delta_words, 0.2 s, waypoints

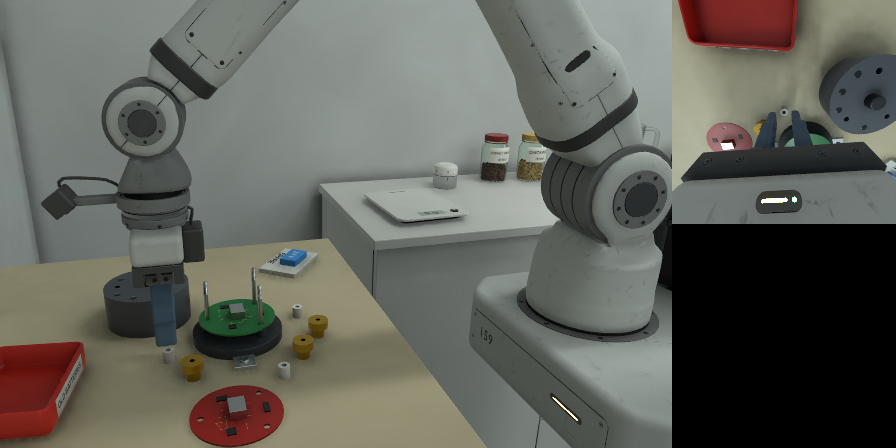R -180 300 535, -1 100 0, -28 0 96, 21. Base. Camera 343, 0 32 95, 100 -1 0

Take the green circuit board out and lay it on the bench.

R right 5 up 50 away 4 tipaway 0 open 9 B500500500
